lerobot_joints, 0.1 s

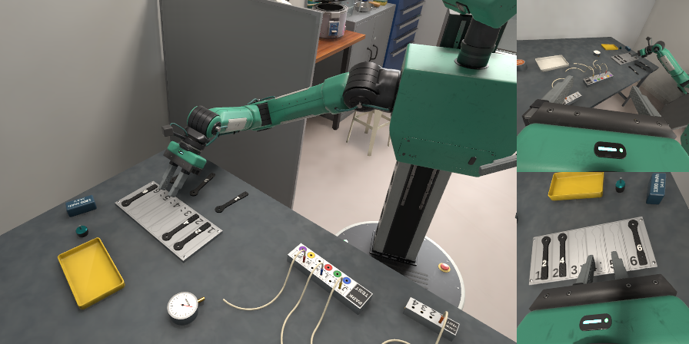R joints -24 56 46 111 -128 72 16, 469 -692 54, 65 -27 -71, -37 -93 1, 32. L joints 48 37 -25 140 -107 66 18, 450 56 261, 41 -87 -29, -90 -44 5, 110. Torso joints 532. Base. Camera 1104 -200 721, -74 -27 -62, -34 94 0
{"right_j1.pos": -23.8, "right_j2.pos": 55.8, "right_j3.pos": 45.9, "right_j4.pos": 111.4, "right_j5.pos": -128.1, "right_j6.pos": 72.5, "right_j7.pos": 16.1, "right_grip.pos": 29, "left_j1.pos": 48.1, "left_j2.pos": 37.4, "left_j3.pos": -24.7, "left_j4.pos": 140.1, "left_j5.pos": -107.2, "left_j6.pos": 66.3, "left_j7.pos": 18.0, "left_grip.pos": 100, "t1.pos": 532.3, "forward.pos": 0.0, "left.pos": 0.0, "turn_left.pos": 0.0}

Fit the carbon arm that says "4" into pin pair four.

{"right_j1.pos": -21.3, "right_j2.pos": 57.6, "right_j3.pos": 39.4, "right_j4.pos": 115.8, "right_j5.pos": -131.4, "right_j6.pos": 73.8, "right_j7.pos": 23.9, "right_grip.pos": 30, "left_j1.pos": 48.1, "left_j2.pos": 37.3, "left_j3.pos": -24.7, "left_j4.pos": 140.1, "left_j5.pos": -107.2, "left_j6.pos": 66.3, "left_j7.pos": 18.0, "left_grip.pos": 100, "t1.pos": 532.4, "forward.pos": 0.0, "left.pos": 0.0, "turn_left.pos": 0.0}
